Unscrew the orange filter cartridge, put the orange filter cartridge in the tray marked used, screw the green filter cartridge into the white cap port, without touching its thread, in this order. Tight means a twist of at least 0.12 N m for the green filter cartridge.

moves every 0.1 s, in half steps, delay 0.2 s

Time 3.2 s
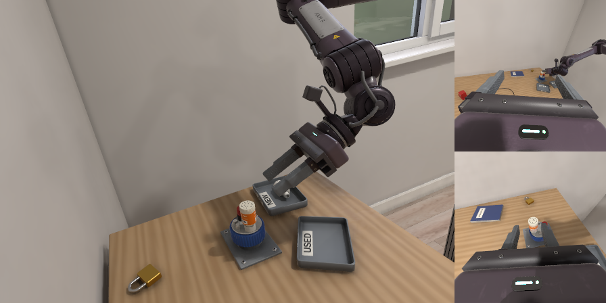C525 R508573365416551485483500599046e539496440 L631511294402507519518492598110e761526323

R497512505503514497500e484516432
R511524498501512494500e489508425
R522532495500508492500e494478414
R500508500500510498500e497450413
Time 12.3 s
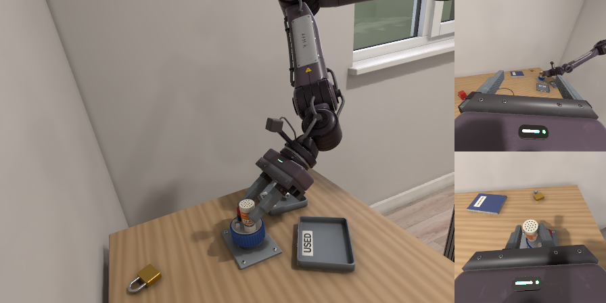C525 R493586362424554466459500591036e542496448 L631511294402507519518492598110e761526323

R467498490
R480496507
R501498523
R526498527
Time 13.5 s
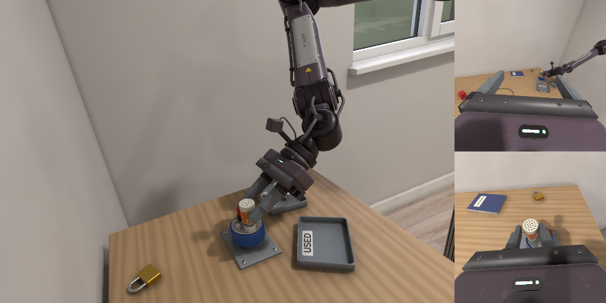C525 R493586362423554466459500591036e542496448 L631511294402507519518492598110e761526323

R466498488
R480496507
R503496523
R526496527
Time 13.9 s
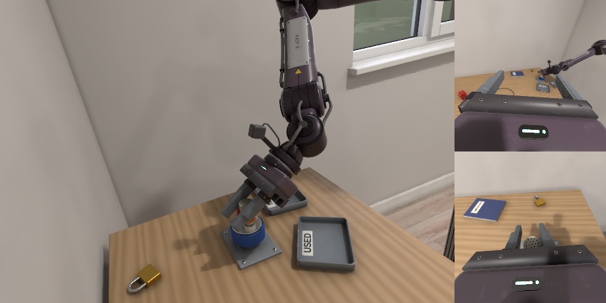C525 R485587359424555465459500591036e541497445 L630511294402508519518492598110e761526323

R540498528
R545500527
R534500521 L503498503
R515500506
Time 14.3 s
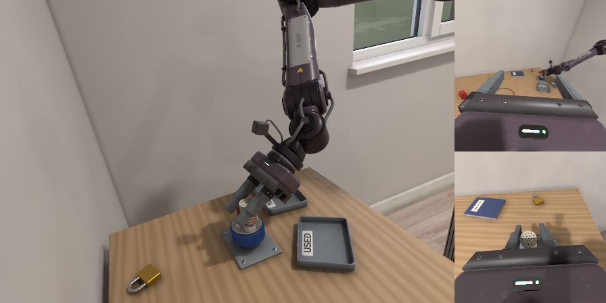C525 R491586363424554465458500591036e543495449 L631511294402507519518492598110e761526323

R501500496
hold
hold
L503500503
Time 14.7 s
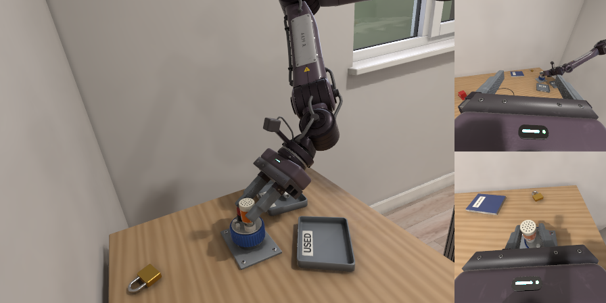C525 R493586364424555465459500591036e543495449 L631511294402507519518492598110e761526323

R502498499
L504498501
hold
R506498499
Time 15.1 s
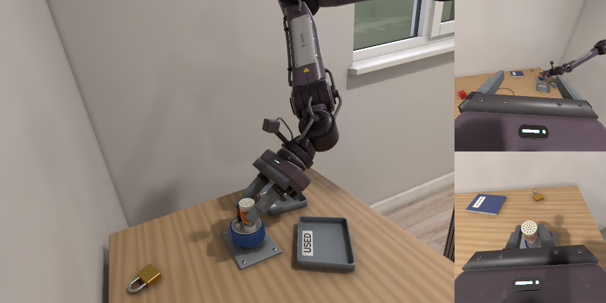C525 R493586363424555465459500591036e542495449 L631511294402507519518492598110e761526323

R513498497
R506498491
R485498486
R470496480
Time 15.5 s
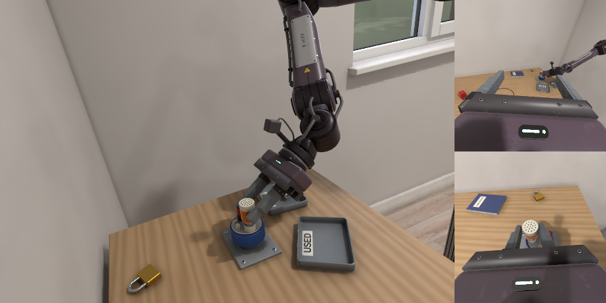C525 R494587363424555465459500591036e542496448 L630511294402507519518492598110e761526323

R464498479500500500500
R470498489
R482498508
R499496520
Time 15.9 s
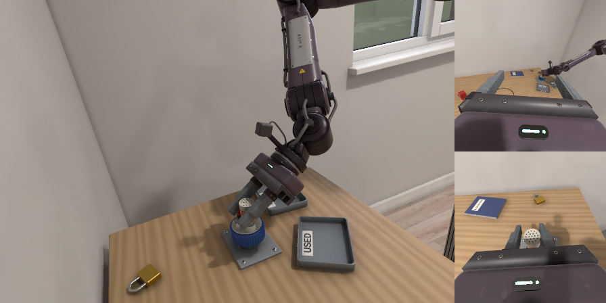C525 R487587360423555466459500591036e541497445 L630511294402508519518492598110e761526323

R523496524
R537498526
R541498526e506500516
R535500515e502504507
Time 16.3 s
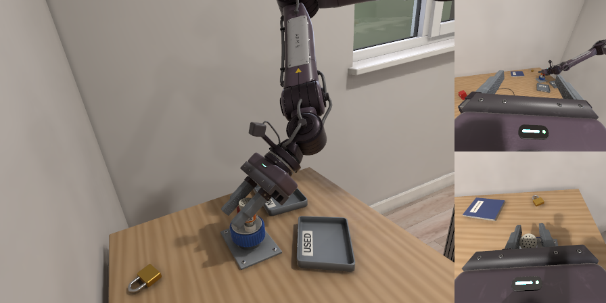C525 R489586362424555465459500591036e542495448 L630511294402507519518492598110e761526323

R524500496e498504491 L503498503
R504498483e492504482
R480498479e491506479
R468498480
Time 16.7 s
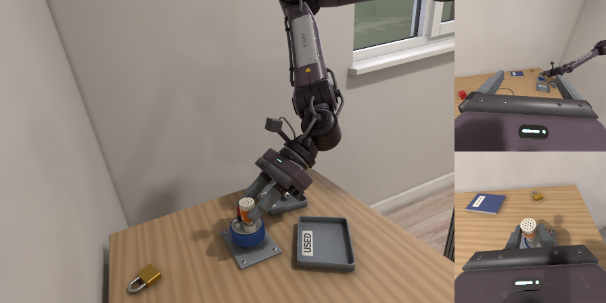C525 R495586363424555466459500591036e542496448 L631511294402507519519492598110e761526323

R464498479 L502500500
R469498492500508500500
R480498516500522500500
R499498531500532500500
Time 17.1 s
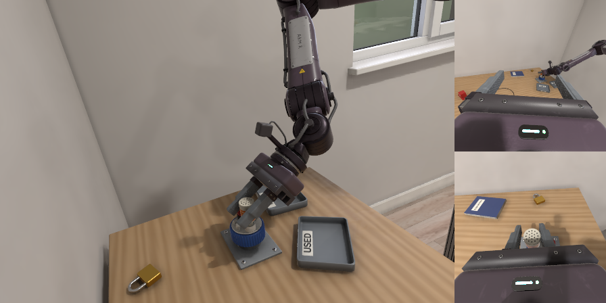C525 R487587360423555467460500592036e541497445 L630511294402508519518492598110e761526323

R523498530500536500500
R537498524502534500500
R537494517502530500500
R532492512500526502500 L504498501
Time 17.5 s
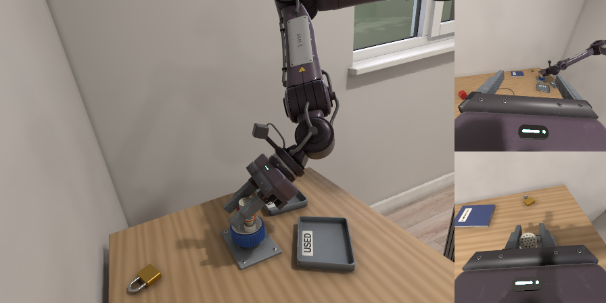C525 R489587364418555485482500598036e538498439 L630511294402507519518492598110e761526323

R519490507500528502500
R504488501500532500500
R505496495500530498500e497518392
R507502496500524498500e497484394 L503500503
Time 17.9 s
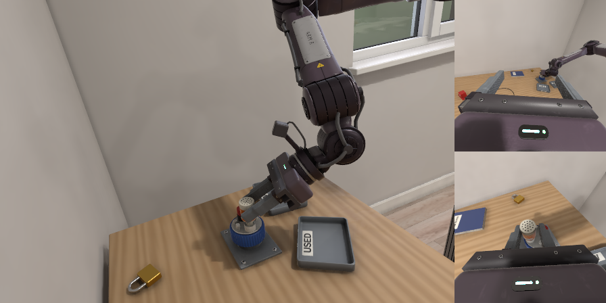C525 R494585365416554502503500600036e536503423 L630511294402507519518492598110e761526323

R493490502501516502500e501462420
R490488508501510502500e500472459
hold
hold
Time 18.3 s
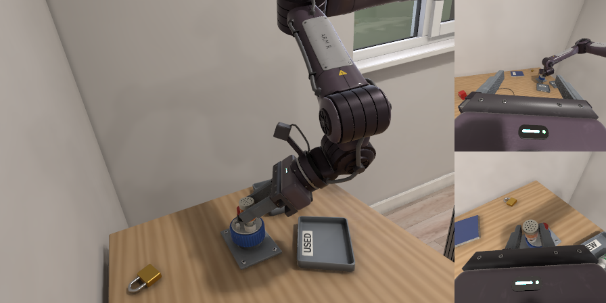C525 R493584364417554515518500598036e535498408 L631512293402507519518492598110e761526323

hold
R502498499500500500464
hold
hold
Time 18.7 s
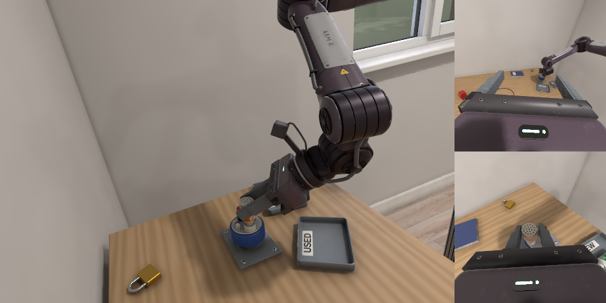C525 R493584365417554516519500598036e535498408 L631511294402507519518492598110e761526323

hold
hold
hold
R502498500500492500500
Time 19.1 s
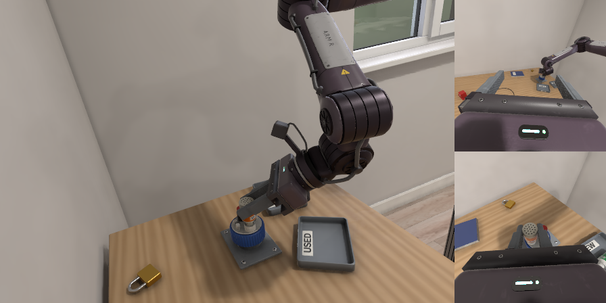C525 R493584365417554516519500598029e535498408 L631511294402507519518492598110e761526323

R502498499500478500500
R500498498499468498500e497490588
R500496498500466498500
R502496499500468500500 L501498502
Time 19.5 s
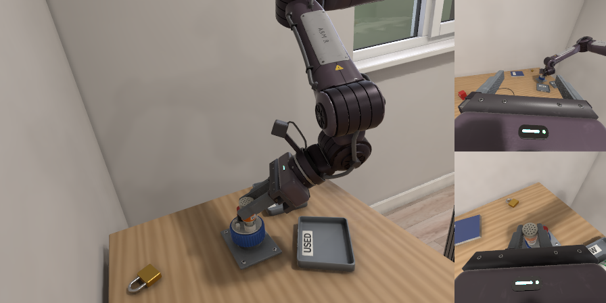C525 R493584364416554504505500600029e535496419 L631512294402507519518492598110e761526323

R502496499500470500500
R504498499500472498500
R504498499500470498500
R504496499500466500500e525508566
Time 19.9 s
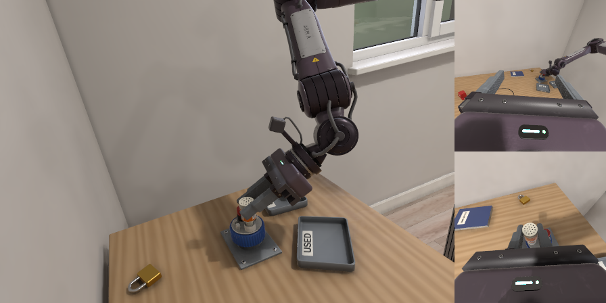C525 R493584364418555485482500598029e539497441 L630511294402507519518492598110e761526323

R504496499500464500500
R504496499500462500500e518490537 Le499500498
R504496499500462500500
R504496499502464500500
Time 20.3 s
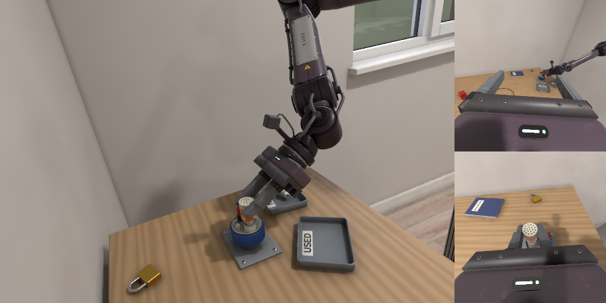C525 R493584363425555463456500590029e544497453 L630512294402507519518492598110e761526323

R504494499502464500500e512486519 Le497500497
R504494499500464500500 L504498501
R504498499500464500500
R505498497500464500500
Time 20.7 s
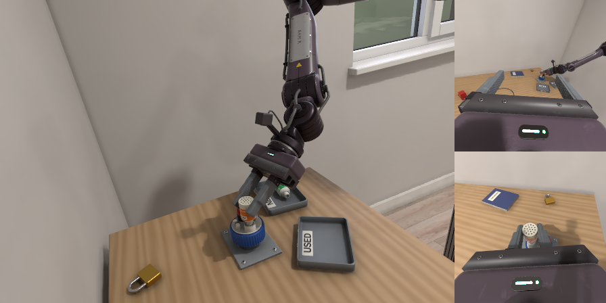C525 R493584362437555444433500575029e548494458 L630511294402508519518492598110e761526323

R504496501500468500500
R504496501500474500500
R504496501500484500500
R504496501500494500500
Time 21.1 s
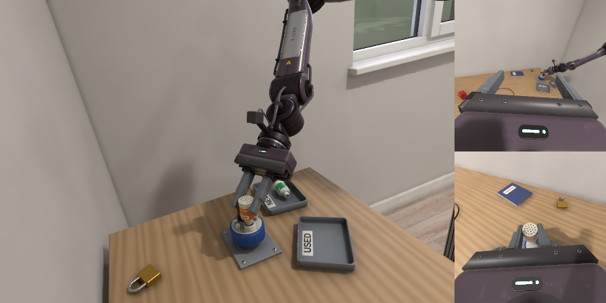C525 R494583362454555430417500555029e549493460 L630511294402508519518492598110e761526323

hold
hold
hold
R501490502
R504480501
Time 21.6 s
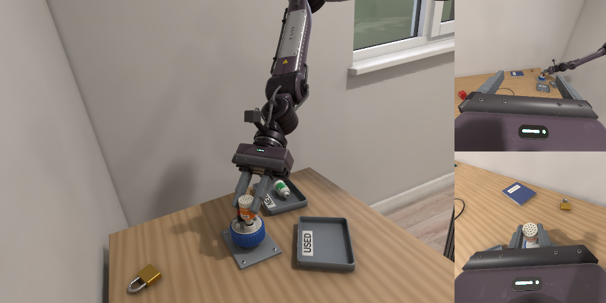C525 R494583362454555430416500554029e549492461 L631511294402507519518492598110e761526323

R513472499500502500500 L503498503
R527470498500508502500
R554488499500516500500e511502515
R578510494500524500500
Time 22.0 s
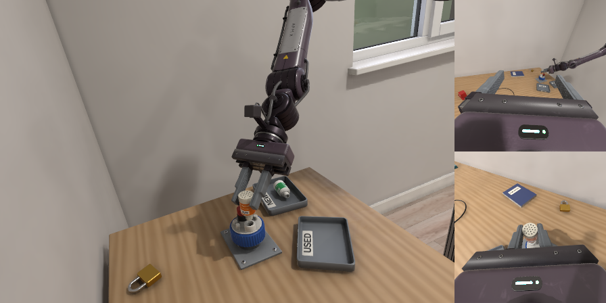C525 R495579362453555431417500556029e552491464 L630511294402508519518492598110e761526323

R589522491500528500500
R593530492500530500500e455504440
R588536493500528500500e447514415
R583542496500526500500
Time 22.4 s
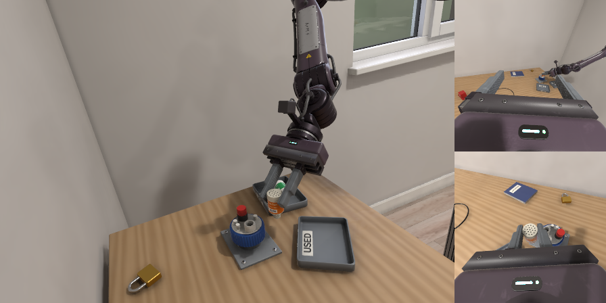C525 R512582360442555440428500570029e548492458 L631511294402507519518492598110e761526323

R562540499500520500500
R536536503500512500500
R516528504500506500500
R506516501
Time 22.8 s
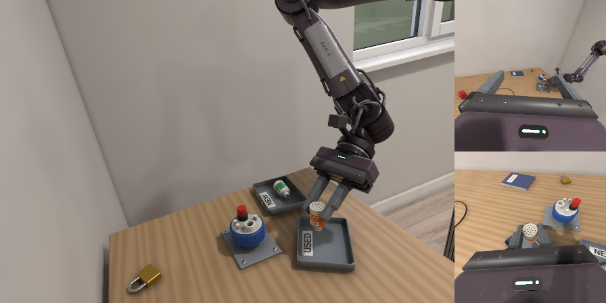C525 R528591359433556451441500581029e539501441 L630511294402507519518492598110e761526323

R502506500
hold
hold
hold
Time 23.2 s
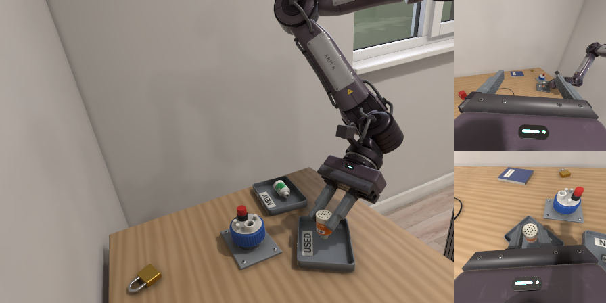C525 R529594359432556452443500582029e539503438 L631511294402507519518492598110e761526323

R502512500
R502524500498500501500e498524481
R502520500
R503510503
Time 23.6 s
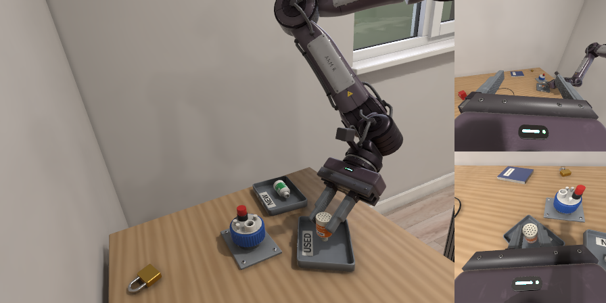C525 R529597359432555452443500582029e539505436 L631511294402507519518492598110e761526323

R502502500
hold
hold
hold
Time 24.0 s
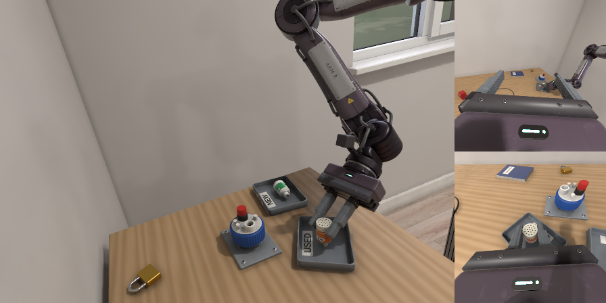C525 R529598359432555452443500582029e538506436 L631511294402507519518492598110e761526323

R501498502500500500510
hold
hold
hold
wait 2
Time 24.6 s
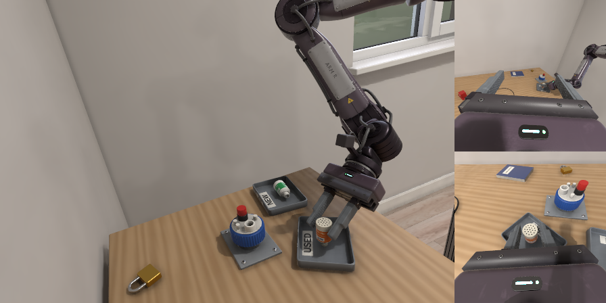C525 R529598359432555452443500582039e538506436 L631511294402507519518492598110e761526323

R504498501
R509488506
R516472512
R524452518
R527440523499502498500
R517452531494512490500
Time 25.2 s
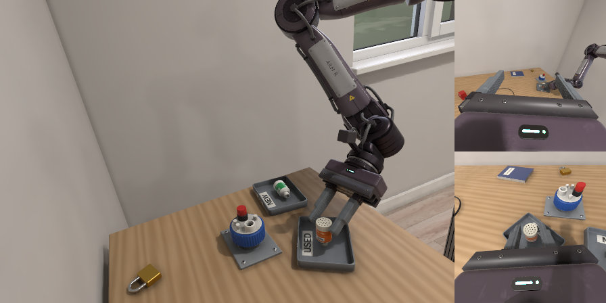C525 R531594361432555452443500582039e539504439 L630511294402507519518492598110e761526323

R503472538488520481500
R493490544484526473500
R489502547483532469500
R487506546483534469500e536460562
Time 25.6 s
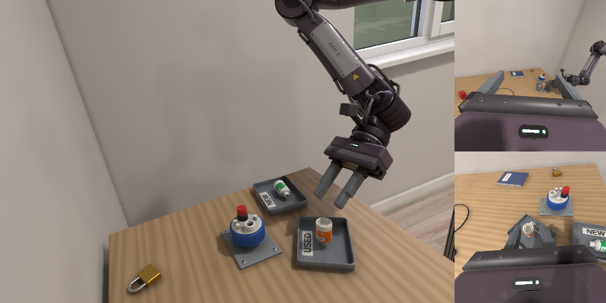C525 R533586369433561457455514588039e543494450 L631511294402507519518492598110e761526323

R488506549483534469500
R490508549481534467500
R490508549481534467500
R488506549481534467500
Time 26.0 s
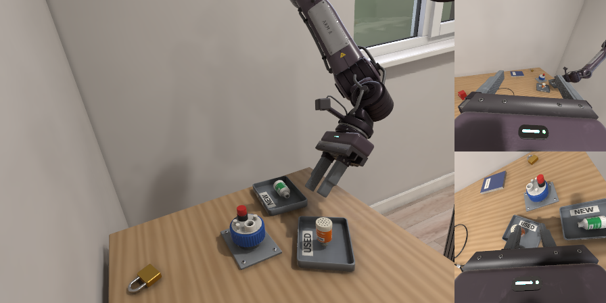C525 R530587378438569464481532593039e551486463 L631511294402507519518492598110e761526322

R488506549484534465500
R491506547483534467500e539492536
R491508547483534467500e536496531
R491508545481534467500e531496524
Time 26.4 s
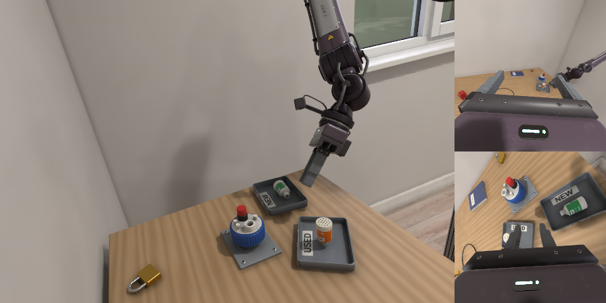C525 R527589388448579468514545588039e561482472 L631511294402507519518492598110e761526322

R489506545483534467500e531496524
R490504543483534467500
R489504545483534469500
R490504543481532469500
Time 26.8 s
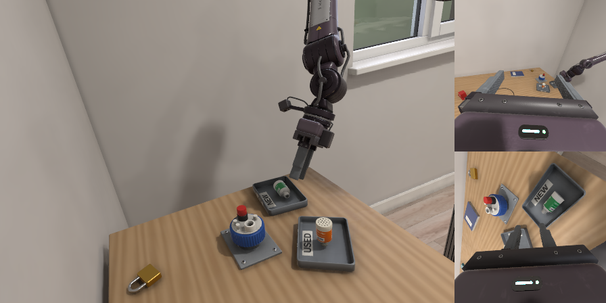C525 R524590398460586469548548573039e568481477 L631511294402507519518492598110e761526323

R490504543481532467500
R490502543483534467500
R490502543483534469500
R491502539484530471500e514514510
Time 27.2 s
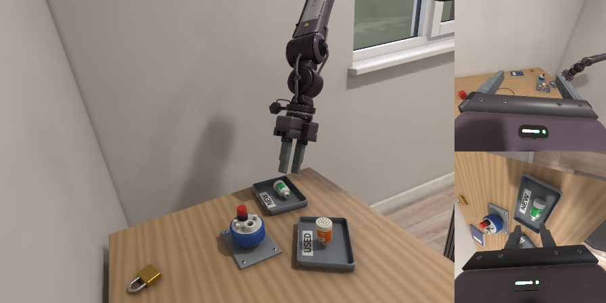C525 R521591408476590464579540547039e573481480 L631511294402507519518492598110e761526323

R492502533485526476500e512516509
R496500524490518483500e505508503
R499500514495510488500
R500500508
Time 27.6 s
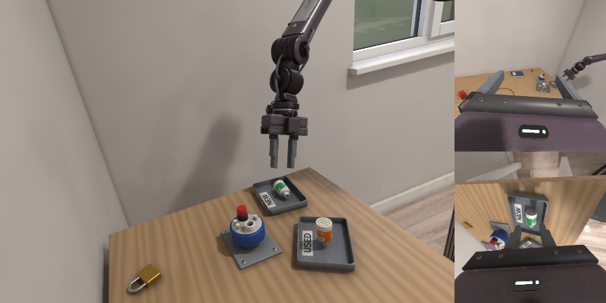C525 R519592415484590459592529528039e576483482 L630511294402507519518492598110e761526322

R501498502500502500500
hold
hold
R501514496
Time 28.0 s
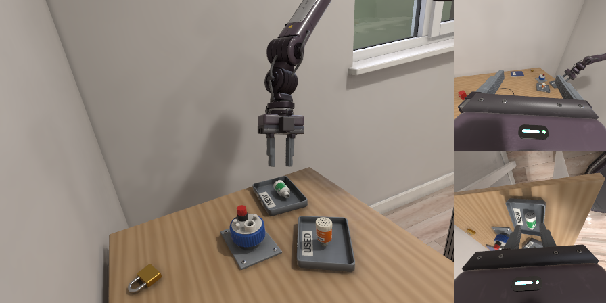C525 R519592416486590458594526524039e576483482 L630511294402507519518492598110e761526322

R498530489
R496538485498500500500
R496538483
R495534486
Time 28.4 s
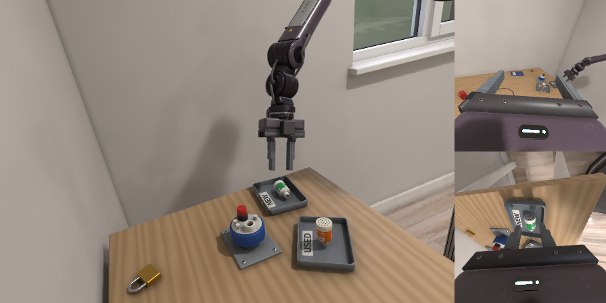C525 R519597414486590458593526524039e572486480 L631511294402507519518492598110e761526322

R498526489
R500516492
R501508496
R502504499
